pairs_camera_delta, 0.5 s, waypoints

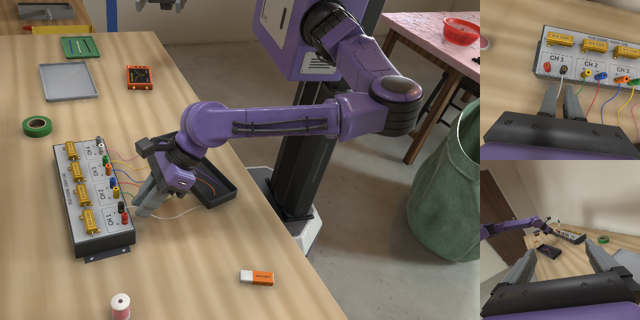R -216 -409 1075, -6 69 -73, -100 -5 3, 94. L -187 88 776, -62 72 31, -41 -63 65, 17. Camera 630, 16 -76 -63

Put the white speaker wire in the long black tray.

R: position x=+0 y=+0 z=+0 | L: position x=-3 y=+6 z=+2 rotation rx=+0.2 ry=-0.6 rz=-0.2
